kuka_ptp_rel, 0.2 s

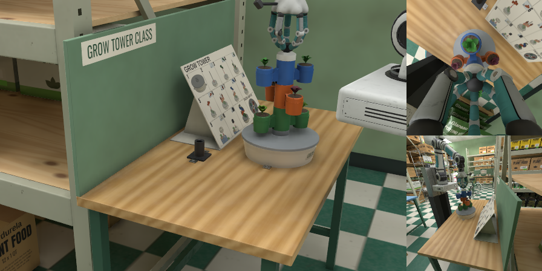R joints 14 5 120 0 56 79, 473 -102 361, 0 0 -100, -5 -100 0, 28, tips 0 -20 147, 20 -6 146, 13 19 147, -13 19 147, -20 -6 146. Torso joints 713. Base. Camera -259 1232 655, 57 -73 -37, -78 -62 2

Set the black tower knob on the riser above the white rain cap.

PTP_REL {A1 0.03, A2 -0.04, A3 0.07, A4 -0.11, A5 -0.15, A6 22.81}
GRIP(13.5)
